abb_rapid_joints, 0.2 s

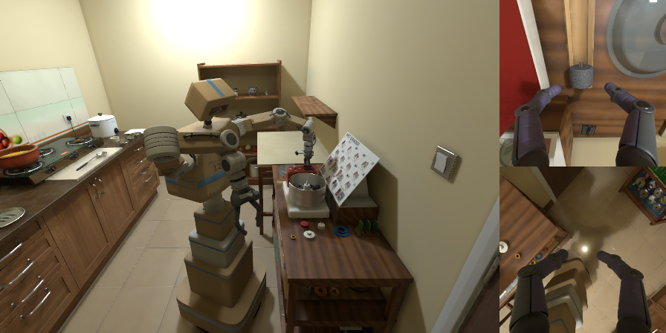R joints 143 42 -126 123 -75 11 -81, 399 -339 282, 31 -14 -94, -43 -90 0, 45, tips 0 -31 146, 0 30 146. L joints 105 55 -128 63 -69 19 34, 407 550 96, 0 0 -100, -42 91 0, 69, tips 0 43 146, 0 -43 146. Torso joints 479. Base. Camera 682 -916 822, -39 81 -43, 91 42 -4
T_ROB_R: MoveAbsJ [143.1,42.1,-126.1,123.3,-74.6,11.3,-81.4], vmax, fine, tool0;
T_ROB_R: g_MoveTo 44.6;
T_ROB_R: Set_thumb [0.0,-31.2,146.2];
T_ROB_R: Set_index [0.0,30.0,146.3];
T_ROB_L: MoveAbsJ [105.0,55.3,-127.8,63.3,-68.9,18.5,33.6], vmax, fine, tool0;
T_ROB_L: g_MoveTo 69.1;
T_ROB_L: Set_thumb [0.0,42.9,146.1];
T_ROB_L: Set_index [0.0,-42.9,146.3];
Set_torso [479.0];
Set_base [0.0,0.0,0.0];

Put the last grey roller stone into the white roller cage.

T_ROB_R: Set_index [0.0,30.8,146.2];
T_ROB_L: MoveAbsJ [104.9,54.9,-127.8,62.9,-68.8,18.8,33.3], vmax, fine, tool0;
T_ROB_L: g_MoveTo 69.6;
T_ROB_L: Set_thumb [0.0,43.3,145.9];
T_ROB_L: Set_index [0.0,-43.2,146.2];
